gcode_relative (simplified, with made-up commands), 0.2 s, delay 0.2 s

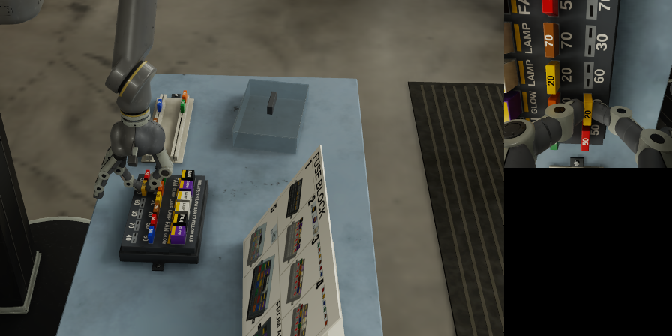R 382 -317 916, 0 0 -100, -100 9 0, 2, tips 0 -14 175, 30 95 176, 0 11 177, -30 95 176. Camera 574 -1607 2027, 3 77 -64, 100 -4 0

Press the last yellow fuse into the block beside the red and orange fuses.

G91 G1 X-1.1 Y0.5 Z-0.5 A0.0 B0.0 C0.0 S5.6
M100 (thumb) 0.0 -8.1 3.1
M100 (middle) 0.0 10.8 4.2
